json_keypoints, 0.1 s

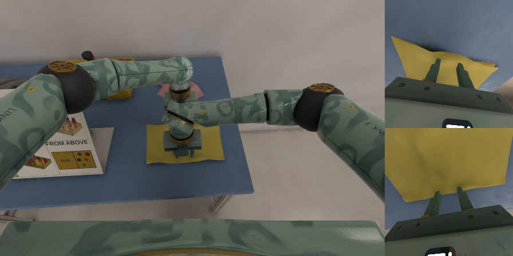R 361 28 39, -1 -1 -100, 6 -100 1, 39. L 496 40 45, -17 0 -98, 6 -100 -1, 39. Base. Head 0 57. Camera 111 0 593, 54 0 -84, 0 -100 0
{"right": {"points": [362.4, 28.4, 158.5, 358.9, 57.3, 38.4, 362.5, -2.0, 38.7]}, "left": {"points": [517.3, 40.0, 163.2, 498.3, 9.9, 44.8, 494.7, 69.2, 45.2]}, "base": [0.0, 0.0, 0.000], "head": [-0.001, 0.998]}

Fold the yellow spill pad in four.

{"right": {"points": [358.8, 25.3, 144.1, 356.0, 55.2, 24.2, 360.1, -4.1, 24.0]}, "left": {"points": [517.4, 40.0, 163.2, 498.4, 9.9, 44.8, 494.7, 69.2, 45.2]}}
